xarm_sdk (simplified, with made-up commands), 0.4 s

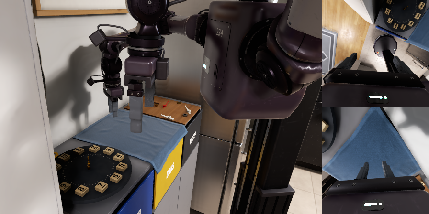R 419 -360 101, 0 0 -100, 35 -94 0, 40. L 329 159 342, 0 0 -100, -28 -96 0, 110. Base. Camera 365 605 553, -14 -90 -40, -99 14 5
right.set_servo_cartesian([418.5, -360.0, 100.8, -179.9, -0.3, 20.5])
right.set_gripper_position(308)
left.set_servo_cartesian([328.6, 158.6, 341.9, 179.9, -0.1, -16.5])
left.set_gripper_position(850)
base.move(0.0, 0.0, 0.0)

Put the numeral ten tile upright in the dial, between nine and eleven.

right.set_servo_cartesian([384.9, -465.0, 96.2, -180.0, -0.1, 1.5])
right.set_gripper_position(309)
left.set_servo_cartesian([328.3, 158.2, 342.0, 180.0, -0.1, -16.5])
base.move(0.0, 0.1, 0.0)
